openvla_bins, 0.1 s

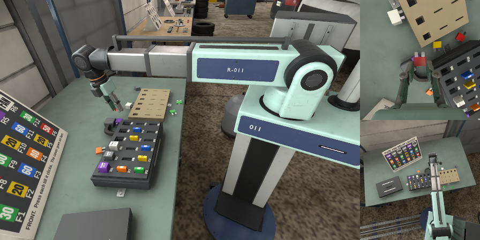R -276 -54 790, 22 71 67, 87 18 -47, 28. Base. Camera 537, 0 -79 -62

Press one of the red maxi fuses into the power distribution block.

136 136 111 103 120 128 63 128 128 128
